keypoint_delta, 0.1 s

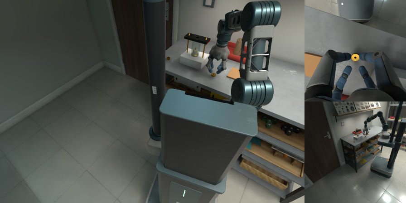R 357 647 873, 0 100 0, -40 0 92, 39, tips 0 -29 157, 29 0 157, 0 29 157, -29 0 157. Base. Camera 1564, -4 73 69, 100 5 0

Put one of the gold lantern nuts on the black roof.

R500512500502500496498500504t500500500i500500500m500501500r500500500 B500500500
